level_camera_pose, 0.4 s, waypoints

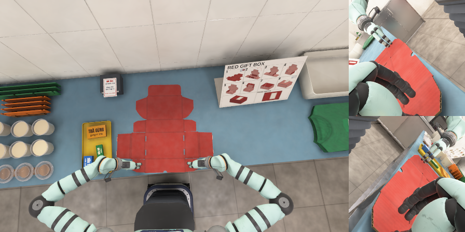R 104 1155 -25, -17 99 0, -99 -17 -2, 27, tips 13 17 105, 18 56 105, 3 57 105. L -222 1155 -31, 17 99 1, -99 17 -2, 27, tips 12 -18 105, 18 -57 105, 3 -57 105. Base. Camera 1990, 0 98 21, 100 0 0
R526789244483599500401483498027t500500500i500500500m500500500 L444789242517599501401517498027t500500500i500500500m500500500 B500500500

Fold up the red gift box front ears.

R523784244479598500402479499012t501518496i500501500 L447784242520598501402520499012t502483496
